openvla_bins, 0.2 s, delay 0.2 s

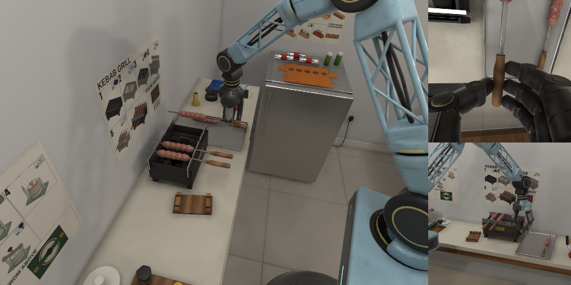R 72 -101 1103, 4 68 73, 23 -72 66, 11, tips 0 -20 175, 30 15 178, 0 15 178, -30 14 177. Base. Camera 1658, 4 -75 -66

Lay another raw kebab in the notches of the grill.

122 145 101 128 125 128 0 128 128 128 128 128 128 128 128 128 128 128 128 128 128 128
